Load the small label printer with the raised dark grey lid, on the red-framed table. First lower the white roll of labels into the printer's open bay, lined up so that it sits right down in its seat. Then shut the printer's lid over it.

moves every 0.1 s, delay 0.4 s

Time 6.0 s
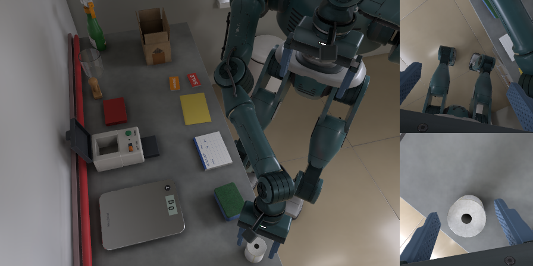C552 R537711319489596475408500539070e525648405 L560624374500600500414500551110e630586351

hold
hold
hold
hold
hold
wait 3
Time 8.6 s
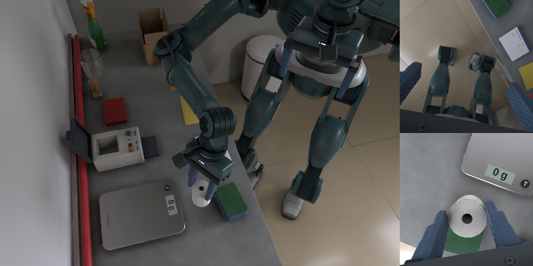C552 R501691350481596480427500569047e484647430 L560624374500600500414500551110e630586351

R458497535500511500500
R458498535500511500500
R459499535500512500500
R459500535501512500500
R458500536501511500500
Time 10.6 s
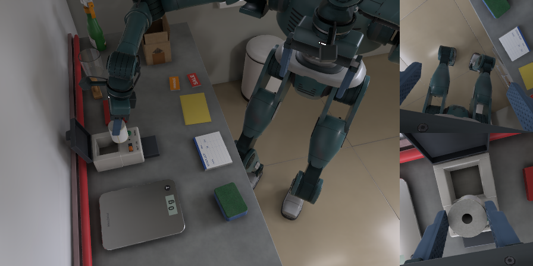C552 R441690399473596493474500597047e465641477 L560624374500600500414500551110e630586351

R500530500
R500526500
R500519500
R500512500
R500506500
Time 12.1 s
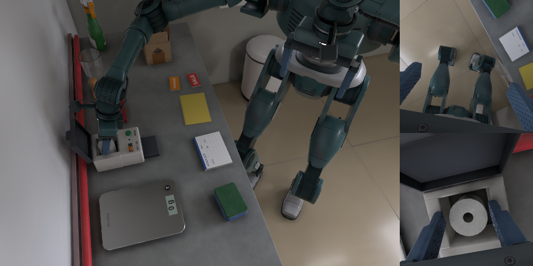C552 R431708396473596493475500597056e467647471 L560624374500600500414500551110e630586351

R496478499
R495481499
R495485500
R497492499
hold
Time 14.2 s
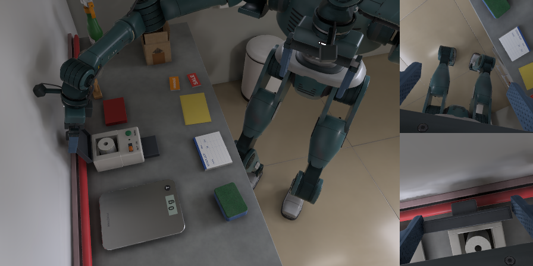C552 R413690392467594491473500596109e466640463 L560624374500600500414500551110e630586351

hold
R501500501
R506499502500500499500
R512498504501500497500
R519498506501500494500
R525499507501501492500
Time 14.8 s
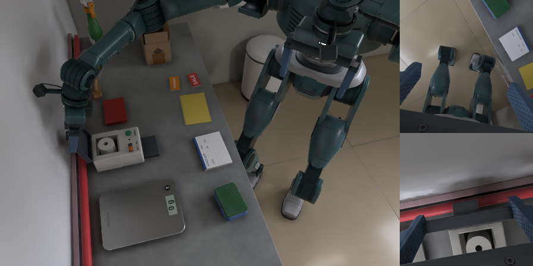C552 R413690391467594491473500596104e466640463 L560624374500600500414500551110e630586351

R531503508501501491500
R533507508502500490500
R533513508502500490500
R530517508502500490500
R526522507502499490500
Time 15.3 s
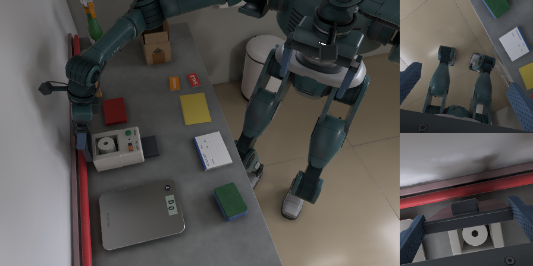C552 R420689394472596493473499596104e466640466 L560624374500600500414500551110e630586351

R521525506502500490506
R516526505502500492500
R511525503501500493500
R506520502501500494500
R504516501501500495500
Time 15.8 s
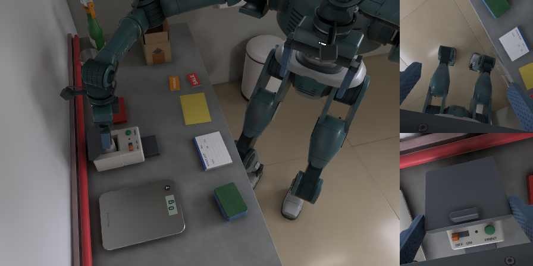C552 R436695398488599497474500596104e466643471 L560624374500600500414500551110e630586351

R501511501
R500507501
R500505501
hold
hold
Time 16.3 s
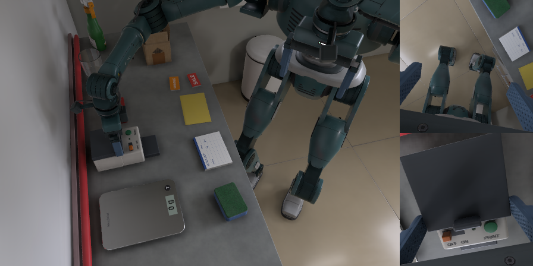C552 R441706399499600500474500596104e467646470 L560624374500600500414500551110e630586351

R500504501500500500510
hold
hold
R499500500
R500492500
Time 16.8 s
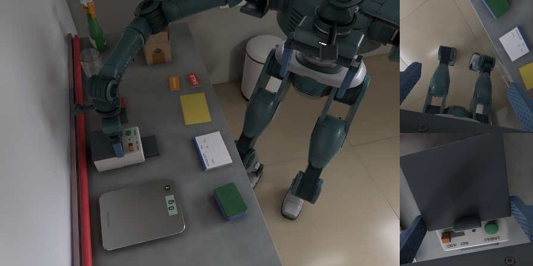C552 R442707399500600500474500596104e467647469 L560624374500600500414500551110e630586351

R500479500e499497501
R502464500
R507453502
R509453503
R508463503
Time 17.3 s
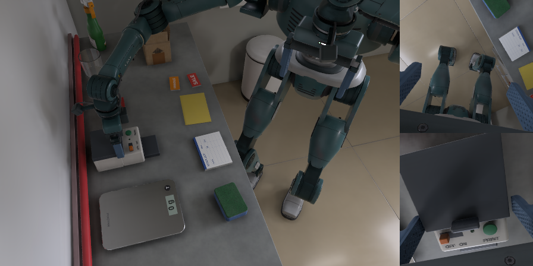C552 R442706399500600500474500596110e467647470 L560624374500600500414500551110e630586351

R505478502
R502490501
hold
hold
hold
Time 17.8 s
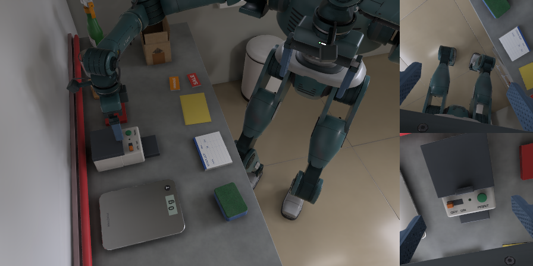C552 R445686400499600500474500597110e465641472 L560624374500600500414500551110e630586351

hold
hold
hold
hold
hold
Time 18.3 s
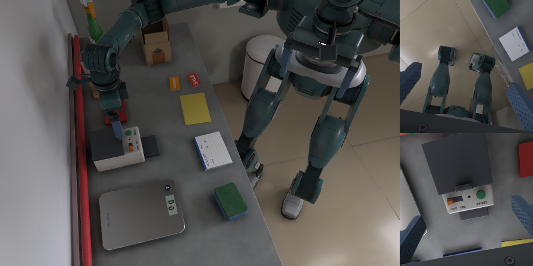C552 R445684400500600500474500597110e465640472 L560624374500600500414500551110e630586351

hold
hold
hold
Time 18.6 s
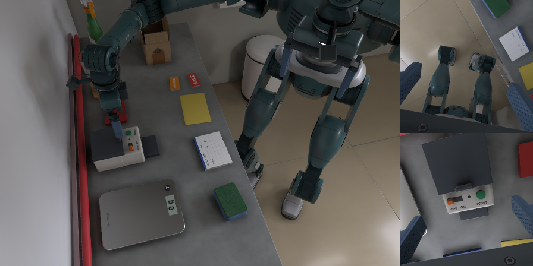C552 R445685400500600500474500597110e465640472 L560624374500600500414500551110e630586351

hold
hold
hold
hold
hold
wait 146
done
